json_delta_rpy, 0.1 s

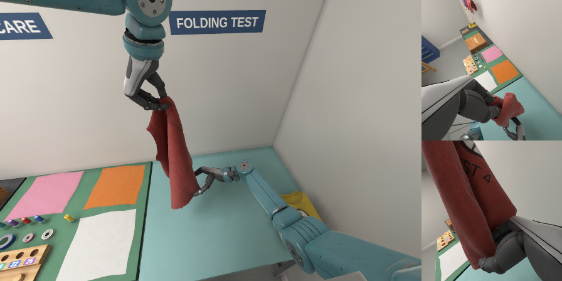R 455 -5 206, -41 78 -46, 89 46 0, 31, tips 15 21 125, 21 65 125, 4 67 126. L 483 43 567, 26 -42 -87, 2 -90 43, 0, tips 20 -39 125, 22 -52 126, 5 -39 121. Base. Head -10 42. Camera 103 -15 772, 73 -13 -67, -18 -98 0

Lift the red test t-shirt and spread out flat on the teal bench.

{"right": {"grip": 0.22, "thumb": {"thumb_x": 0.0, "thumb_y": 1.5, "thumb_z": 0.0}, "index": {"index_x": 0.0, "index_y": -1.5, "index_z": 0.0}, "middle": {"middle_x": 0.0, "middle_y": -2.6, "middle_z": 0.0}}}
